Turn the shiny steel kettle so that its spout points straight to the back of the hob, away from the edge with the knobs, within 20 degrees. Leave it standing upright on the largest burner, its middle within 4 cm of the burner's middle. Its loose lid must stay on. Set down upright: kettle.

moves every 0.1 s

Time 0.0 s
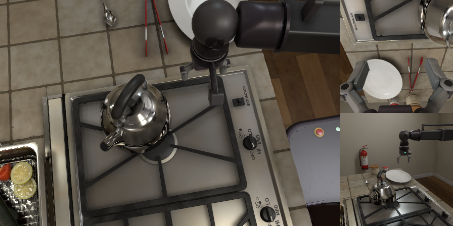C572 R514660322500600500401500485070e539611320

hold
R500500500501497500500
R499500500502491500500
R498500500503484501500
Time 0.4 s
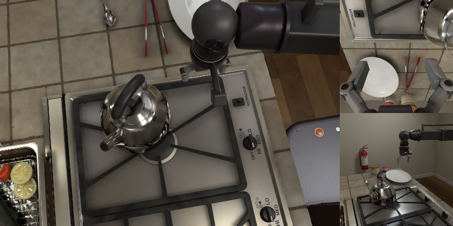C572 R513660322500600502403500476070e539611320

R498500501504478502500
R498499501505474502500
R497499501505473502500
R497499501505473503500
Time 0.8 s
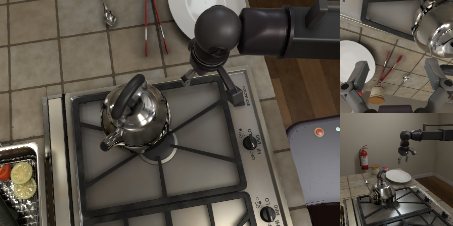C572 R512660322495600508419500442070e540611317

R497499501505473504500
R498498501504473504500
R497498501503473504500
R497498501503474505500
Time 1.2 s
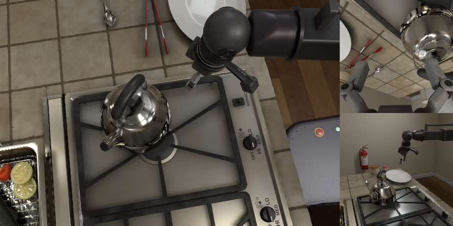C572 R511659322485598509448500414070e543611317

R497498500503474505500
R498498500502473505500
R497498500501473505500
R497497500501473506500
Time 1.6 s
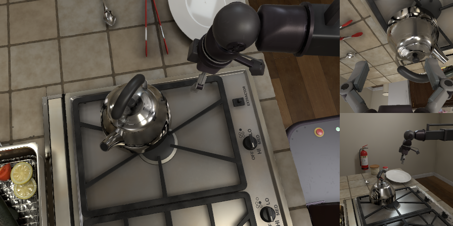C572 R510658322474597503486500401070e547611319

R497497500501473506500
R498497499500473506500
R498497499499473505500
R498497500499475505500
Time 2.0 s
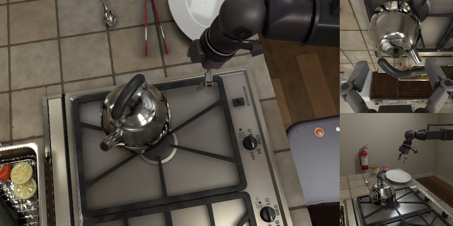C572 R509657322467594491526500403070e550611323

R498497500499478504500
R498497499499482504500
R499498499499487503500
R500499500499493501500
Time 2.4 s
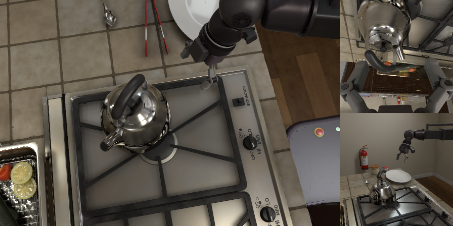C572 R508656321466592482548500412070e550611327

R500500500499497500500
hold
R500500500
hold
R493499499500498501500
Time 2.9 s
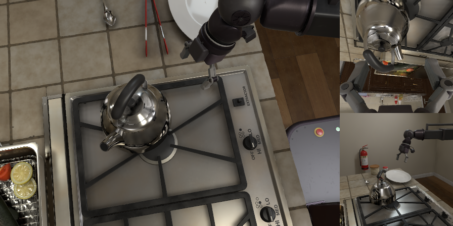C572 R508656321466592481549500413070e550611328

R483499497499493501500
R471498494498489502500
R462498493498485503500
R458497491498483503500
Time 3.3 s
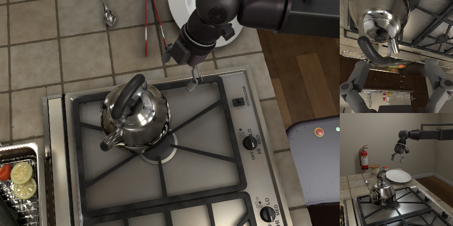C572 R497655319467591474562500421070e538611329

R457497491497483503500
R457497491497483503500
R457497492497483503500
R464497493497485502500
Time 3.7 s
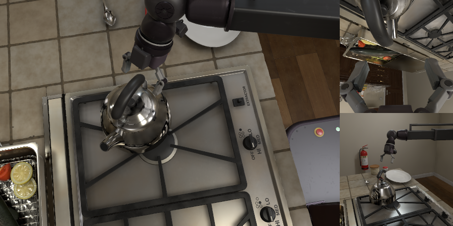C572 R478654315471588462580500440070e517611331

R474497495498489502500
R486498497499494501500
R494499498
R499499500
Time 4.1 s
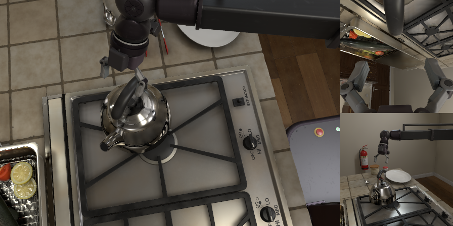C572 R470653313475587457586500449070e508611331

hold
hold
R500502500
R500509500e500509500
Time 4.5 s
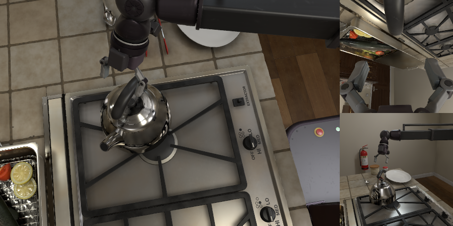C572 R470654313474587457586500449070e508611332

R500517500e500517500
R500524500e500521500
R500528500e499523498
R500527500e499522499
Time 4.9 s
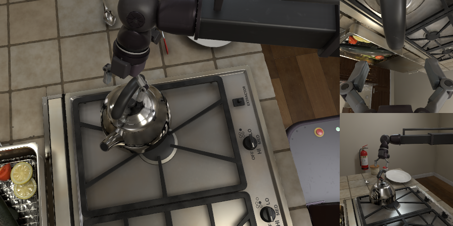C572 R470662313475587458586500449070e508620331

R500527500e499522500
R500525501498500501500e500522501
R500520501e502522503
hold
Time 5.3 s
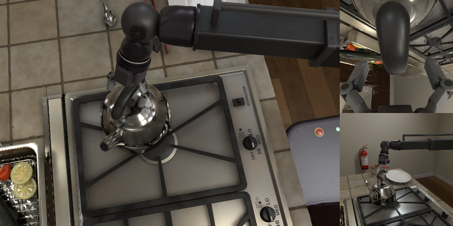C572 R470672313474587457586500449070e508630332

hold
hold
hold
hold
R500500500500500500460
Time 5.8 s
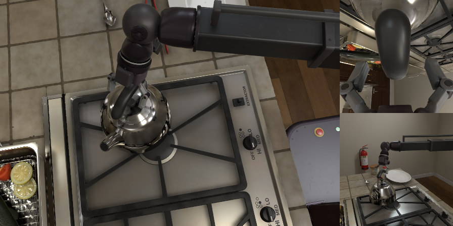C572 R470672313474586457586500449070e508630332

R500500500500500500460
R500500500500500500460
R500500500500500500460
R500500500500500500460
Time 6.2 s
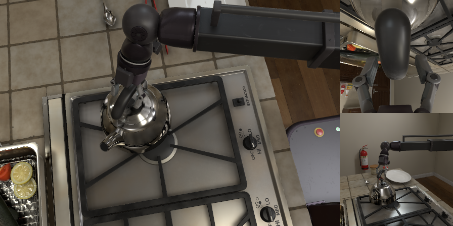C572 R470673313474587457586500449042e508630332

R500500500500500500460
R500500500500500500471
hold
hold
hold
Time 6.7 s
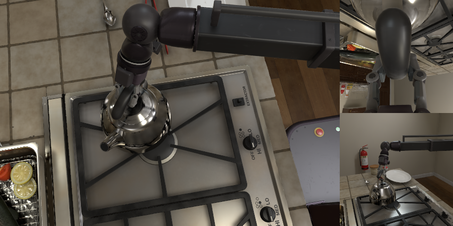C572 R470672313474587457586500449025e508630332

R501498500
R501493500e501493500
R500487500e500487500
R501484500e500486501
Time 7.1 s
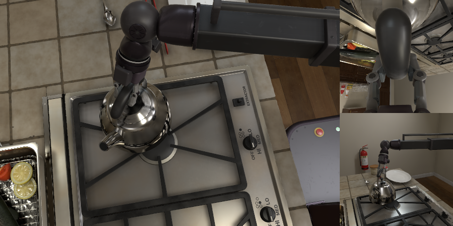C572 R470669313475587457586500449025e508628331

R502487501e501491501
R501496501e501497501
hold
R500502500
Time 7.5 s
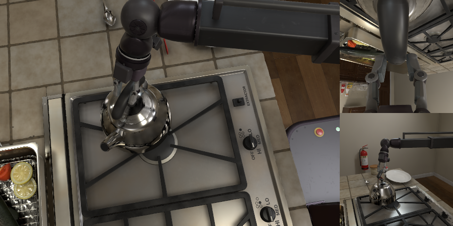C572 R470667313474586457586500449027e508625332

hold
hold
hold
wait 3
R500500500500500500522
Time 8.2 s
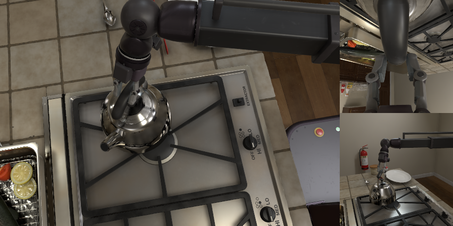C572 R470667313474587457586500449026e508625332

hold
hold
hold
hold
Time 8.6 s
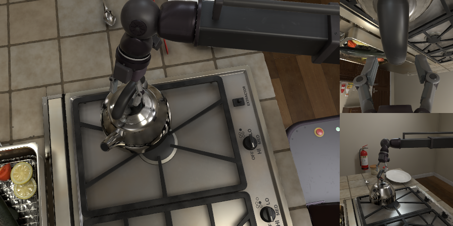C572 R470667313474587457586500449048e508625332

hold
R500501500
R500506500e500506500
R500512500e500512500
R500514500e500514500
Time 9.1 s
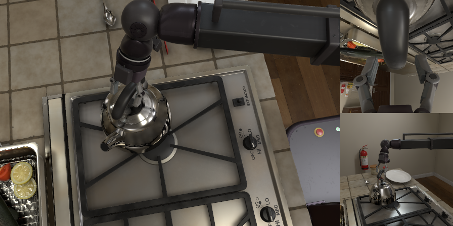C572 R470670313474587457586500449048e508628332

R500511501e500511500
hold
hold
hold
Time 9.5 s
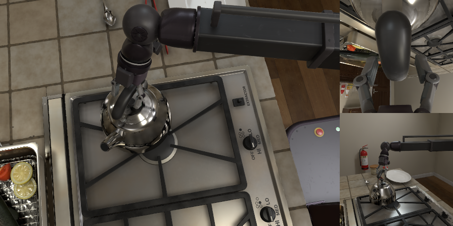C572 R470673313474587457586500449048e508631332

hold
R500500500500500500460
R500500500500500500460
R500500500500500500460
R500500500500500500460
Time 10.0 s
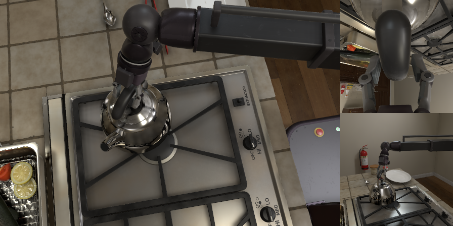C572 R470673313474587457586500449034e508631332

R500500500500500500466
hold
hold
hold
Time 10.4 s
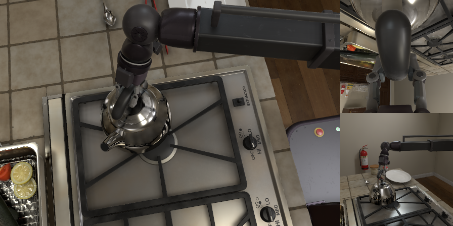C572 R470673313474587457586500449025e508631332

R500498500
R500493500e500493500
R501486500e500487500
R502484500e500486501
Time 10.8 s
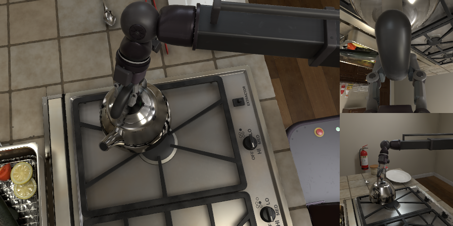C572 R470669313474587457586500449025e508628331

R502487501e500491501
Re500497501
hold
hold
hold
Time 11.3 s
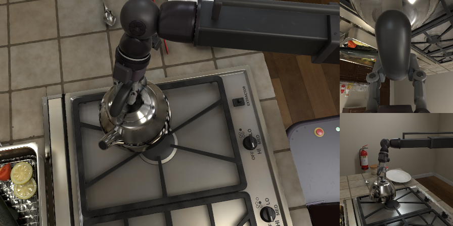C572 R470668313474587457586500449025e508625331

R503498498499504500500
R506498495499509500500
R510498492500513501500
R512498490500517500500
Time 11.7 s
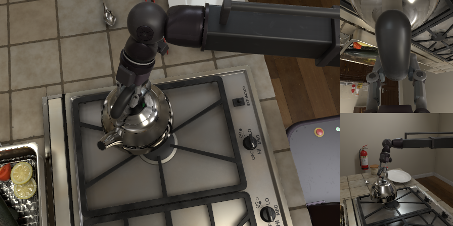C572 R472667311469587461579500439025e513625328

R512499489499519500500
R512499489499519500500
R512499490500518500500
R513498489500518500500
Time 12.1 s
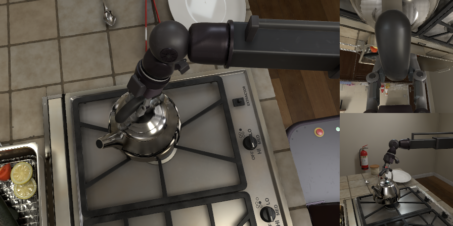C572 R477668307460587471558500419025e522625320

R513498488499518501500
R512499489499519501500
R512499489500519500500
R512499490500518500500
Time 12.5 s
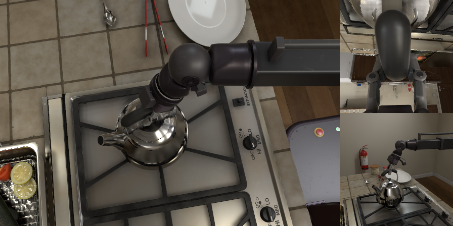C572 R482667301453587484532500405025e530625309

R510498492499513500500
R507499495499509501500
hold
hold
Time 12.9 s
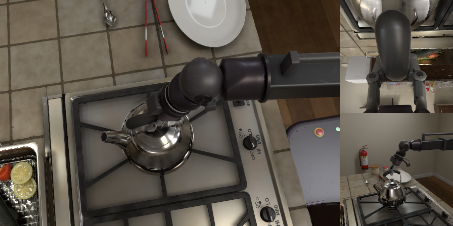C572 R484667299451586491518500402025e534625304

R501499500500500500500
hold
hold
R501498500500500501500
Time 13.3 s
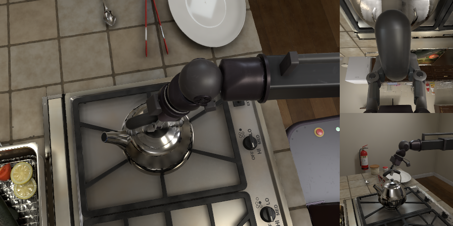C572 R484668299451587491518500402025e534625304

hold
R502501500e502504500
R502507500e502510500
R501513500e502516500
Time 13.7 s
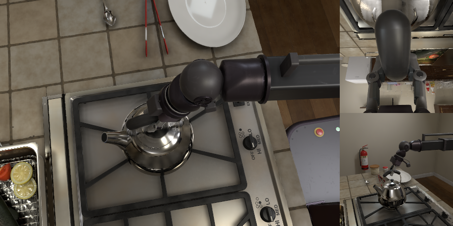C572 R485669299451586491518500402025e534626304

R501514501e501517500
R501509501e502512500
Re500505500
hold
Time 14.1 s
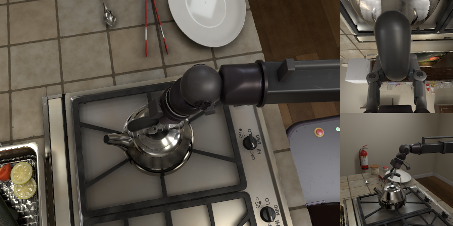C572 R485673299450586491518500402025e534631304

hold
hold
R500502500500500499540
R501502500500500499540
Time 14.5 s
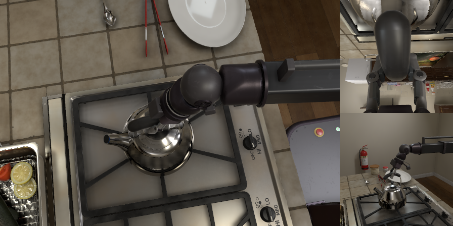C572 R485673299450586491517500402027e534631304

R501501500500500500540
R503500501500500500535
R508499502
R515499503500500501500
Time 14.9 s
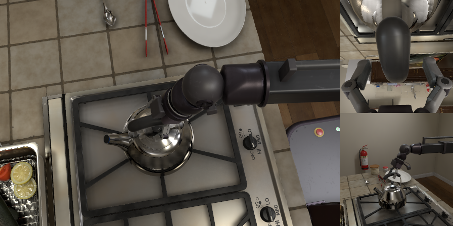C572 R486673299451586491517500402070e536631305

R527498505500500502500
R538498507500500502500
R543498507500500502500
R543498507499500502500
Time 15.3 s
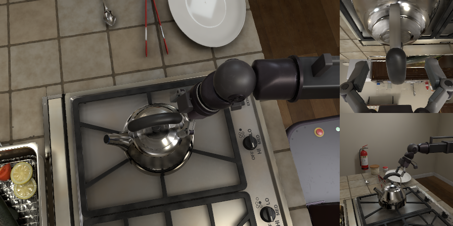C572 R501673302448585491518500402070e552631307

R542498508499500502500
R541498508500500502500
R534498506500500502500
R525498504
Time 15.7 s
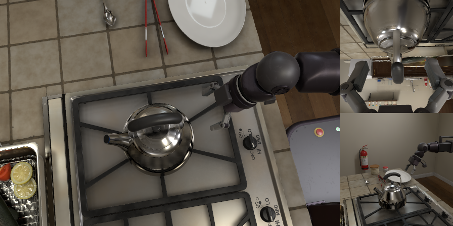C572 R518672305445583490518500402070e570631310

R513499502500500501500
R504500501
hold
hold
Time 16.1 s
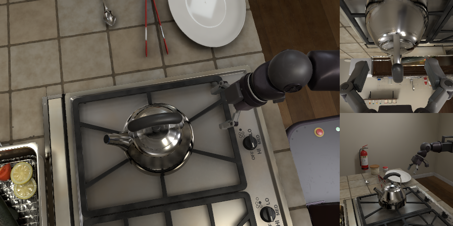C572 R521671305445583490518500402070e574631310

hold
hold
hold
hold
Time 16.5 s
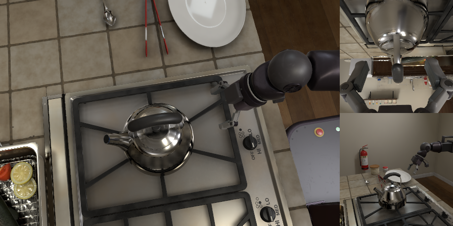C572 R521672305445583490518500402070e574631310

hold
hold
hold
hold
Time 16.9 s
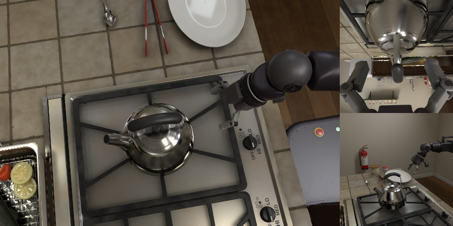C572 R521672305445583490518500402070e574631310

done
